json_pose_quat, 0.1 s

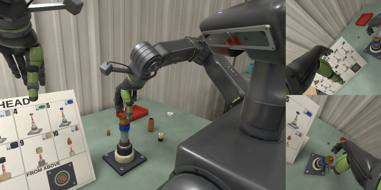R 397 3 192, 1 1 -100, 97 -26 0, 52, tips 15 13 124, 24 80 125, 6 80 125, -10 40 66, -21 39 59. L 411 245 318, 2 0 -100, -94 34 -1, 96, tips 15 12 123, 21 -106 124, 4 -106 125, -13 -107 122, -28 -104 102. Base. Camera -25 335 429, 68 -67 -30, -70 -72 3
{"right": {"position": [0.397, 0.003, 0.192], "rotation": [0.000, -0.794, -0.608, -0.004], "gripper": 0.052, "thumb": [0.015, 0.013, 0.124], "index": [0.024, 0.080, 0.125], "middle": [0.006, 0.080, 0.125], "ring": [-0.010, 0.040, 0.066], "little": [-0.021, 0.039, 0.059]}, "left": {"position": [0.411, 0.245, 0.318], "rotation": [0.007, -0.576, 0.817, -0.004], "gripper": 0.096, "thumb": [0.015, 0.012, 0.123], "index": [0.021, -0.106, 0.124], "middle": [0.004, -0.106, 0.125], "ring": [-0.013, -0.107, 0.122], "little": [-0.028, -0.104, 0.102]}, "base": [0.000, 0.000, 0.000]}

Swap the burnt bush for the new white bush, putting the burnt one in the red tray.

{"right": {"position": [0.397, 0.003, 0.176], "gripper": 0.053, "thumb": [0.015, 0.012, 0.125]}}
